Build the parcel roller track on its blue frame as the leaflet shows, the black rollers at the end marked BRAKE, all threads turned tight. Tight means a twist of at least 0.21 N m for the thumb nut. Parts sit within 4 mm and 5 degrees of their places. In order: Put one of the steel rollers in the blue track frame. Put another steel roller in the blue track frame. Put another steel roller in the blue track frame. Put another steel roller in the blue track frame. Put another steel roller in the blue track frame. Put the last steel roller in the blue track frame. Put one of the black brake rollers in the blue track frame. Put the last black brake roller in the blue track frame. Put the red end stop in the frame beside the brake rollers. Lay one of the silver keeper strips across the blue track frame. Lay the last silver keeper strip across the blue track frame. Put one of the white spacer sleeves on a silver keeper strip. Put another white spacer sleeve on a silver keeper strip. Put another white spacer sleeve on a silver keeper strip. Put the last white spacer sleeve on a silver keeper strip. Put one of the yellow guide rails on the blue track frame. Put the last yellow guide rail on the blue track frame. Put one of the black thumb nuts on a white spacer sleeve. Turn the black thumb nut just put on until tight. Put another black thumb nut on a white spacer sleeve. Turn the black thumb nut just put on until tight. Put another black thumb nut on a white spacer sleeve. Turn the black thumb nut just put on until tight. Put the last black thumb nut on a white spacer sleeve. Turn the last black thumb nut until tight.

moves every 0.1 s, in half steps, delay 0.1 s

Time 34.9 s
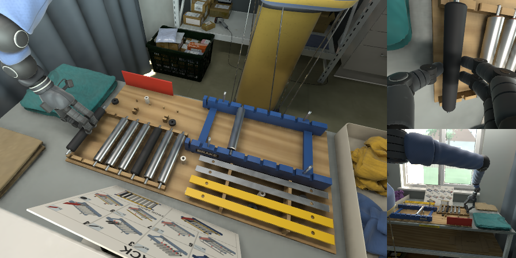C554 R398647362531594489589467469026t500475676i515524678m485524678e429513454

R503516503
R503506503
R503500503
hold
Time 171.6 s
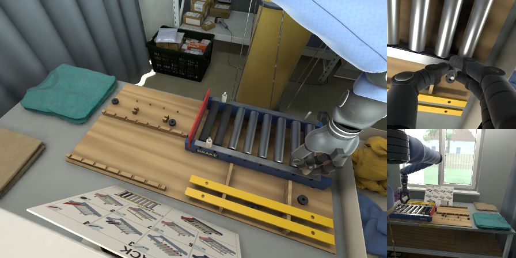C554 R585635315506600499599494488004t500484676i515506676m485516678e501504375

hold
hold
Rt500504499m500494498
Rt500501500m500498500
Rt500499500i500501500m500501500
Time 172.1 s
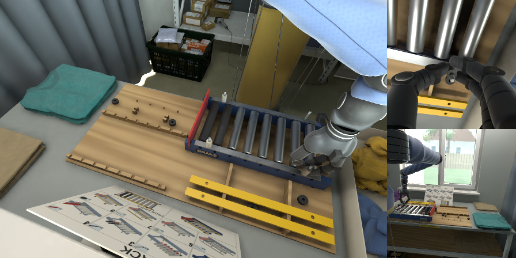C554 R585635315506600498599494488005t500484676i515506676m485516678e501505375

Rt500498500i500503500m500502500
Rt500497499i500504500m500503499
Rt500496500i500505501m500504500
Rt500495500i500511501m500504500
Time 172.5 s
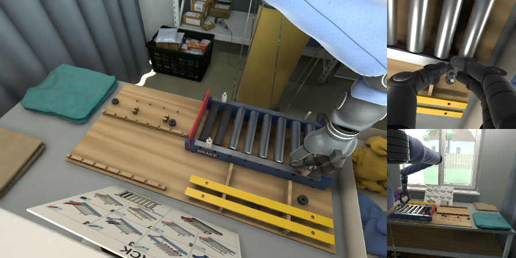C554 R585635315506600498599494488010t500481676i515509676m485519678e501505375

Rt500497500i500511501m500502500
Rt500498500i500509501
Ri500505501
R501494503
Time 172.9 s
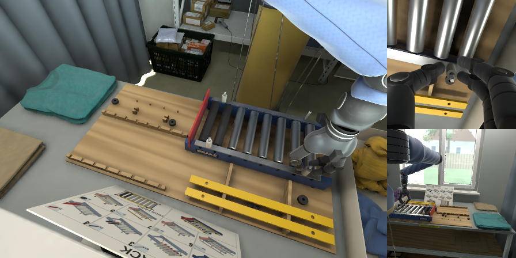C554 R586635315506600498599494488021t500477676i515520677m485521678e501505375

R501478503
R498460499500496500500t500503500i500497500m500497500e497470501
R482452486500478500500t500504500i500496500m500496500e499456502
R460456470501456503500e499458502
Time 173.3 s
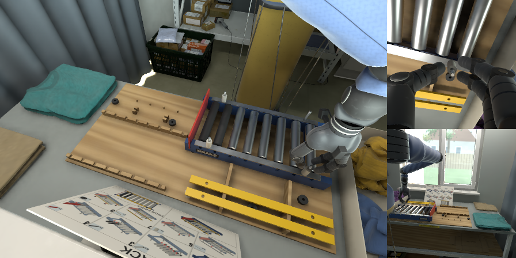C554 R583628314506600499600494496017t500479676i515519678m485519678e500498375

R442476458500438504500t500501500i500501500m500500501e504466500
R432490450500428504500t500502500i500499500m500499500e512468497
R429498448500422504500t500499500i500500501m500499500e520472493
R429496448498420506500t500502499i500497499m500497499e522466494
